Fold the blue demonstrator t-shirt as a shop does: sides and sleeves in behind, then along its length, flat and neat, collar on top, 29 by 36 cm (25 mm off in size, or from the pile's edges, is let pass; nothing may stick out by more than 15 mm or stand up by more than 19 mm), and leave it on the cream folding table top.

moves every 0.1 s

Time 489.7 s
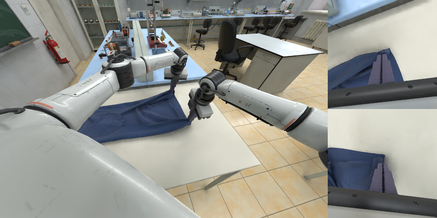C546 R541613344495597524521524405003e587543266 L519612408493594533600506505003e469543334 E532546

hold
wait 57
R500501497 L498500503501505502500
R500501493 L496500506501510505500
R500502491501500501500 L495501507501513506500
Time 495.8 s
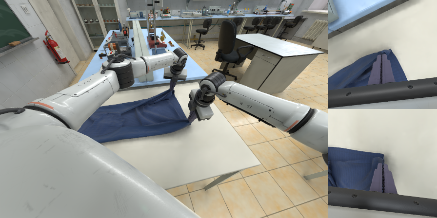C546 R541613342495597524520525405003e588543266 L518612410492593535599511495003e469543334 E532546

R500502491 L496501507501513505500
R500502492 L495502507501513505500
R500502492501500500500 L494502507500512505500
R500503492 L495502507500512505500
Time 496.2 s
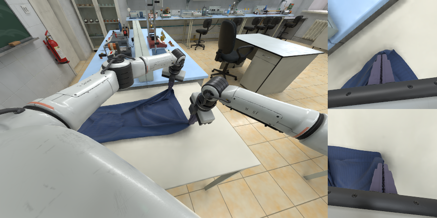C546 R541614338494596526520526406003e592543263 L515613413492593537595518476003e469543334 E532546

R499503492 L496501507501513506500
R499503492501500500500 L496502507501513506500
R499503492 L495502508501513505500
R500504492501500500500 L495503507502513505500
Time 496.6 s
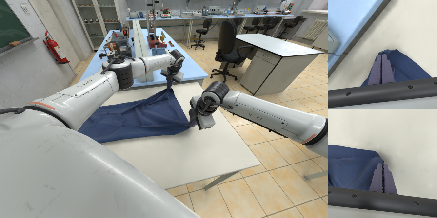C546 R540615335494596527520528406003e595544262 L513614416492591540587527458003e469544334 E532546

R499506492502500501500 L494504508502513506500
R498507491502499501500 L495505508502513506500
R499507491502499500500 L495504508503513506500
R498507492502500500500 L495504507503513506500
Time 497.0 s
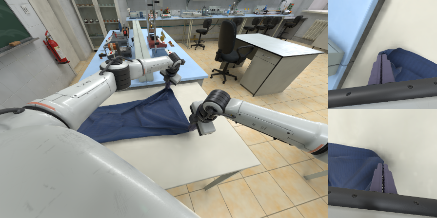C546 R540618331494595530521531407003e598546259 L511616420491589545574536443003e466545335 E532546

R498508492502500501500 L494505508502513506500
R499508492502500501500 L495505507502513506500
R499508493502500501500 L496505507503513506500
R499508494502500500500 L496505506502511505500
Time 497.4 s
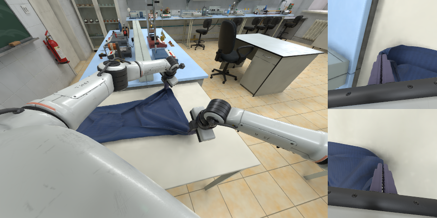C546 R539622328492594533520534408003e601548257 L509618423493586550558544431003e464546335 E532546

R499507495502500500500 L496505506502509504500
R499507496503500501500 L497505505502508504500
R499507496503500501500 L497506504501508504500
R500507496502500500500 L497506504501508503500
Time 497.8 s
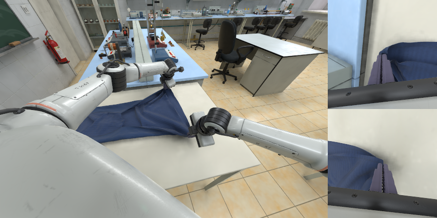C546 R539625326492593537520538410003e602550255 L507620425494585552546549426003e462547335 E532546

R499508496502500500500 L497506505501507503500
R499508497502500501500 L497506505502507504500
R499507497502500501500 L498505504502507504500
L499503502501505502500
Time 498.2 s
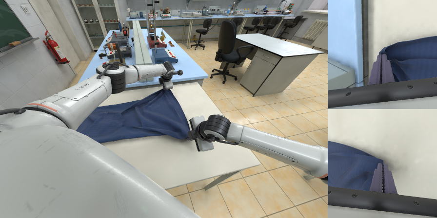C546 R538628324491591539519540411003e604553254 L506623427495583555535553423003e461548335 E532546

hold
hold
L500500500
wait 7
L501504500
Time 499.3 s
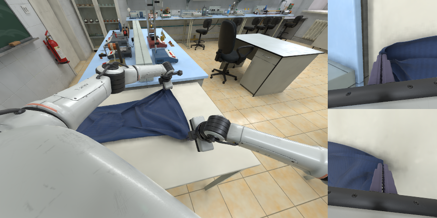C546 R538628324491591539519540411003e604553254 L506623427496584555535553422003e461548335 E532546

L501509500
L501510500
L501507501500500500510
L501504501500500500507
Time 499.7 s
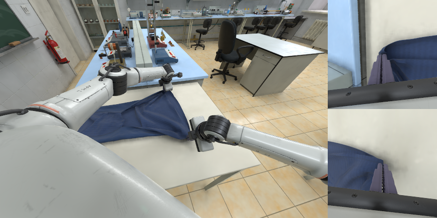C546 R538628324491591539519540411003e604553254 L506626427495584555535553422003e463550334 E532546

hold
hold
L500500500500500500506
hold
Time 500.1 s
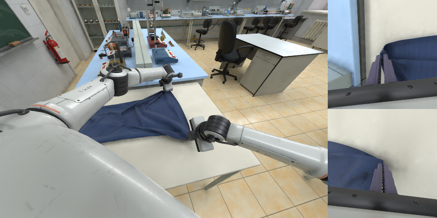C546 R538628324491591539519540411003e604553254 L507627427496584555535553422009e463551334 E532546

hold
hold
hold
hold
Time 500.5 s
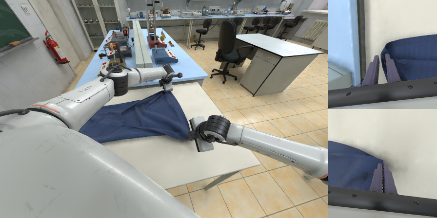C546 R538628324491591539519540411003e604553254 L507627427495584555535552422018e463551334 E532546

L500499499
L500493496
L500487492
L501483489500500500503
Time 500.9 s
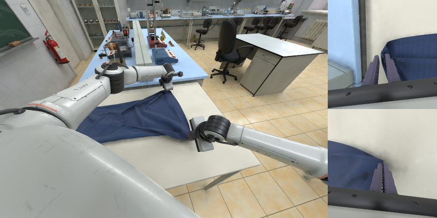C546 R538628324491591539519540411003e604553254 L507623424496584555535553423018e460549335 E532546

L501484488500499500504
L502488489498494498500
L503493489496489496500
L505495489496486496500
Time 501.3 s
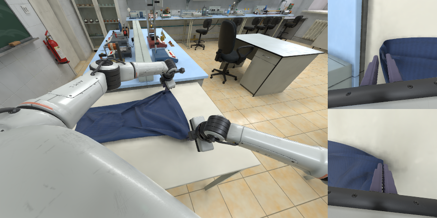C546 R538628324491591539519540411003e604553254 L508618419493585551546549425022e457545336 E532546

L505495489497486496500
L506495489497486495500
L506496489496486495504
L507497489496486495500
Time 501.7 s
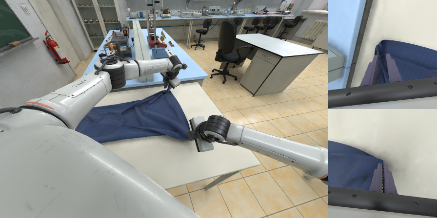C546 R538628324491591539519540411003e604553254 L510616415489588546562542434022e462544335 E532546

L506497489496486496505
L506497489496485496500
L507497489497485495506
L507497488497486495500
